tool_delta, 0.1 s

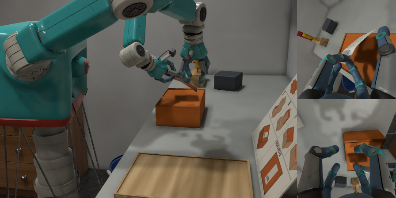R 144 249 1026, 7 97 24, -46 -18 87, 46, tips 0 -29 123, 29 0 123, 0 30 123, -30 0 123. L 81 274 1174, 66 49 58, 64 6 -77, 90, tips 0 80 120, 4 0 121, 0 -24 123, -4 0 121. Base. Camera 447, -1 30 96, 100 4 0

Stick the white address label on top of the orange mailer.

R500500500500500500501t500500500i500500500m500500500r500500500 L484503508500500500499t500500500i487500491m500500500r513500491 B500500500
